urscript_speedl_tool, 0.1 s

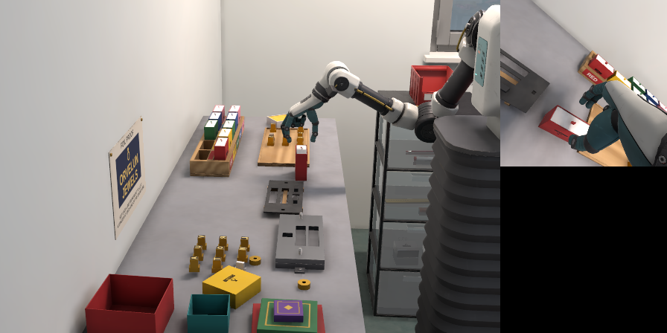R 157 612 1968, 1 100 0, -100 1 7, 57, tips 15 11 125, 24 83 125, 7 84 125, -10 40 66, -22 39 60. Base. Camera 738, 0 34 94, 100 0 0

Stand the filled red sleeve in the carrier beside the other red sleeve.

speedl(in_tool([-0.001, -0.011, 0.085, 0.00, 0.00, 0.00]), a=5)
rq_move(118)
set_thumb([0.000, -0.048, 0.000])
set_index([0.000, 0.028, 0.000])
set_middle([0.000, 0.029, 0.000])
set_ring([-0.010, 0.000, 0.020])
set_little([0.010, 0.000, 0.020])
set_base([0.000, 0.000, 0.00])
